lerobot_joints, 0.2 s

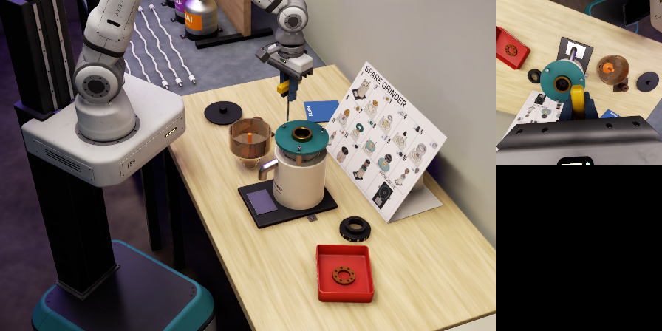R joints -36 18 113 0 49 138, 436 271 317, 0 0 -100, -98 22 0, 16. Torso joints 574. Base. Camera 1201 -1017 1343, -43 63 -64, 82 57 0
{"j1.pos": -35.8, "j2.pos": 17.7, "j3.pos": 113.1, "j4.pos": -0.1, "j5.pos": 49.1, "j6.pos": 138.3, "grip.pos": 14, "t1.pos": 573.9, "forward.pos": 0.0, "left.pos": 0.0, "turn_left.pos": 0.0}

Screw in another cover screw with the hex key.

{"j1.pos": -35.5, "j2.pos": 18.6, "j3.pos": 111.7, "j4.pos": 0.0, "j5.pos": 49.5, "j6.pos": 111.5, "grip.pos": 0, "t1.pos": 573.9, "forward.pos": 0.0, "left.pos": 0.0, "turn_left.pos": 0.0}
